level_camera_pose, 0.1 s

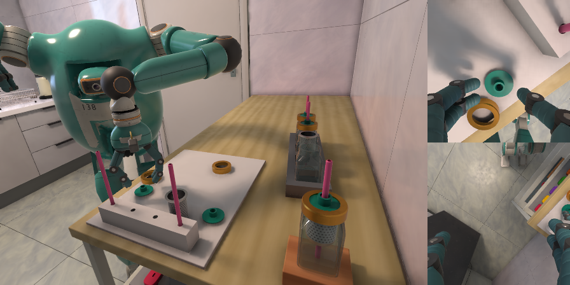R -507 35 474, 0 100 0, 97 0 25, 126, tips 0 -75 146, 12 74 147, -12 74 147. L -206 288 501, 0 100 0, -94 0 -33, 48, tips 0 33 146, 12 -32 146, -12 -32 147. Base. Camera 337, -3 38 93, 100 8 0
R373509369500600500597500525126t500500500i500500500m500500500 L448572375500600500406500467048t500500500i500500500m500500500 B500500500

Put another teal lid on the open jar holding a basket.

L448572375500600500405500468049m500499500
